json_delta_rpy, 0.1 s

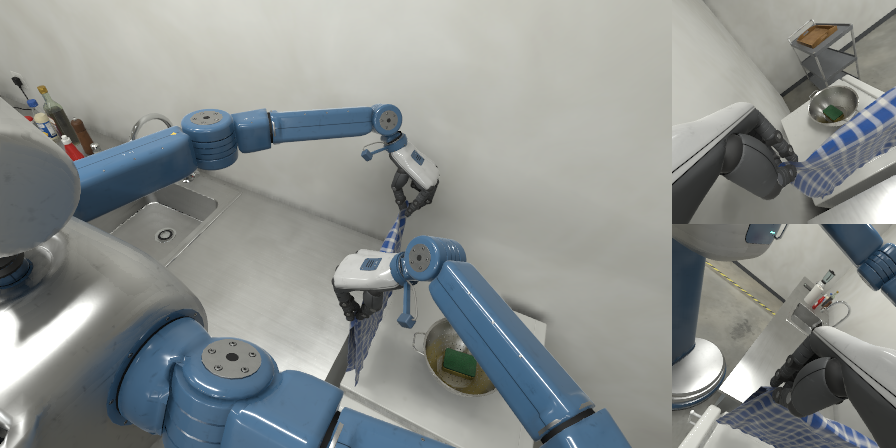R 423 -294 397, 1 2 -100, 0 100 2, 0, tips 20 51 177, 34 68 177, 6 67 177, -14 61 79, -31 59 72. L 810 -298 395, -1 -1 -100, 0 100 -1, 0, tips 23 -49 174, 34 -67 177, 5 -62 174, -15 -61 80, -31 -59 72. Camera -10 -437 1149, 63 29 -72, 45 -89 3

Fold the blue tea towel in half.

{"right": {"position": {"x": 0.4, "y": 0.4, "z": -8.5}}, "left": {"position": {"x": -0.3, "y": -0.2, "z": -8.5}}}
